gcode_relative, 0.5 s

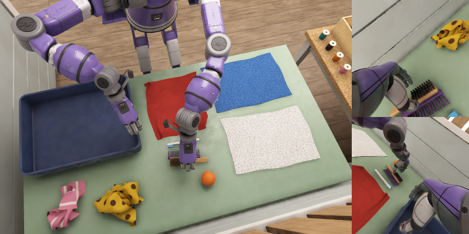R 515 -208 147, 0 0 -100, 97 25 0, 68, tips 15 6 124, 21 88 126, 4 89 125, -13 88 121. L 698 -44 61, -1 0 -100, -98 19 1, 42, tips 15 -19 124, 21 -75 126, 4 -75 125, -13 -76 121. Base. Camera 883 -133 1040, -36 10 -93, 25 97 1

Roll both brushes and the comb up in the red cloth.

T1 G91 G1 X-0.3 Y-0.2 Z0.5 A0.0 B0.0 C0.0 S67.7
T2 G91 G1 X2.1 Y-5.0 Z-29.0 A0.0 B-0.2 C0.0 S42.0
